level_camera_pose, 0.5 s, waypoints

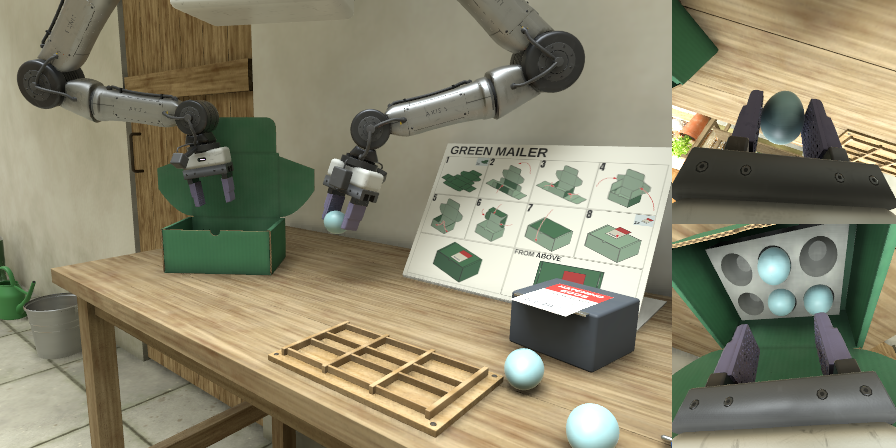R -264 142 1087, 16 99 2, -98 16 9, 58. L 9 162 934, -31 95 -1, 71 22 -67, 41. Base. Camera 291, 0 18 98, 100 0 0
R434536522516599502402516509058 L502541483469595499571522433041 B500500500

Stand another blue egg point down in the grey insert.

R460525506555584495417555508058 L493532498441580505497504400037
